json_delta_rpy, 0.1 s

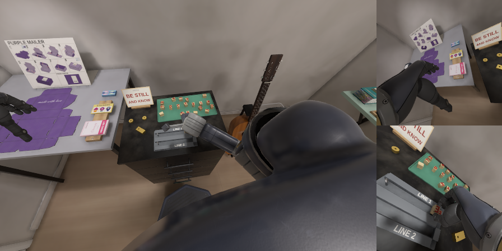R 399 -203 875, 0 0 -100, 93 -38 0, 10, tips 15 29 124, 15 65 125, 7 44 67, -10 41 59, -21 40 54. L 511 264 1141, 0 0 -100, -100 0 0, 96, tips 15 12 123, 21 -106 124, 4 -106 125, -13 -107 122, -28 -104 102. Base. Head -31 57. Camera 93 -35 1447, 47 -28 -84, -51 -86 0

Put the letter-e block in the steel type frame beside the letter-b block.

{"right": {"position": {"x": -0.4, "y": -0.4, "z": -4.4}, "grip": 0.00}}
